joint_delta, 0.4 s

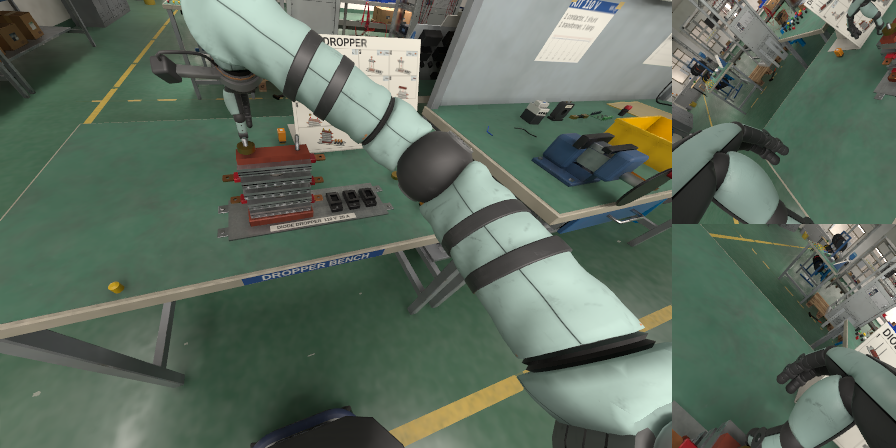R joints 107 28 -47 72 90 -120 96, 664 0 176, 0 0 -100, 100 -1 0, 51, tips 17 11 105, 20 74 105, 6 74 105. L joints 143 107 -83 103 142 -108 53, 470 372 320, 0 0 -100, -98 21 0, 72, tips 12 3 105, 21 -82 105, 5 -82 105. Torso joints 120. Base. Camera 236 -24 396, 60 -26 -76, -29 -95 9

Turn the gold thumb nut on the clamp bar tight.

R487535493585547457565506t492493499i500500500 L500503500500501500497499t500500500i500499500m500500500 B500500500
